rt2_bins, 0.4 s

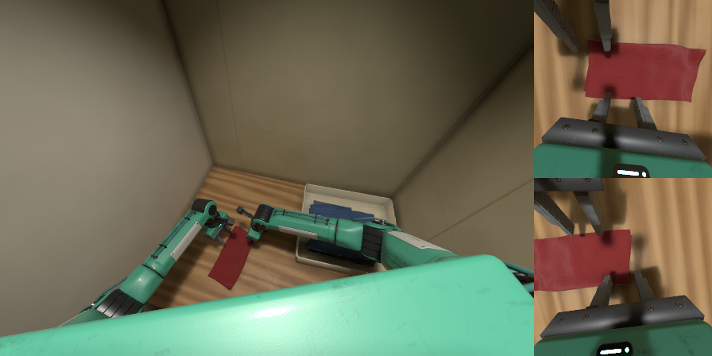R 497 4 47, 14 27 -95, 90 -44 1, 42. L 496 116 48, -18 -23 -96, -79 61 0, 42. Base. Head -9 52. Camera 130 -11 906, 61 -9 -79, -15 -99 0

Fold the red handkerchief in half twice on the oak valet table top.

0 125 128 120 132 127 95 158 156 99 119 123 132 128 157 128 128 128 128 128
